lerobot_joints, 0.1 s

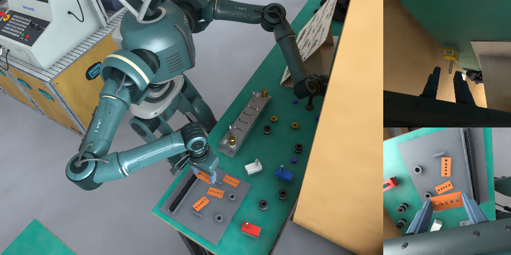R joints 60 76 -63 125 -97 92 -36, 352 -318 147, 1 0 -100, -99 11 -1, 56. L joints 81 19 -118 66 -141 92 127, 613 302 76, 39 79 -47, -90 44 0, 26. Torso joints 391. Base. Camera 670 -676 961, -43 48 -76, 86 49 -17
{"right_j1.pos": 60.0, "right_j2.pos": 76.0, "right_j3.pos": -63.3, "right_j4.pos": 125.4, "right_j5.pos": -97.5, "right_j6.pos": 91.8, "right_j7.pos": -36.2, "right_grip.pos": 50, "left_j1.pos": 80.8, "left_j2.pos": 18.9, "left_j3.pos": -117.8, "left_j4.pos": 65.7, "left_j5.pos": -140.8, "left_j6.pos": 91.7, "left_j7.pos": 127.4, "left_grip.pos": 24, "t1.pos": 390.7, "forward.pos": 0.0, "left.pos": 0.0, "turn_left.pos": 0.0}

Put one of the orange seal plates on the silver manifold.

{"right_j1.pos": 62.9, "right_j2.pos": 65.2, "right_j3.pos": -66.4, "right_j4.pos": 128.7, "right_j5.pos": -99.8, "right_j6.pos": 95.8, "right_j7.pos": -23.6, "right_grip.pos": 43, "left_j1.pos": 80.7, "left_j2.pos": 18.9, "left_j3.pos": -117.8, "left_j4.pos": 65.6, "left_j5.pos": -140.8, "left_j6.pos": 91.6, "left_j7.pos": 127.4, "left_grip.pos": 24, "t1.pos": 391.3, "forward.pos": 0.0, "left.pos": 0.1, "turn_left.pos": 0.0}
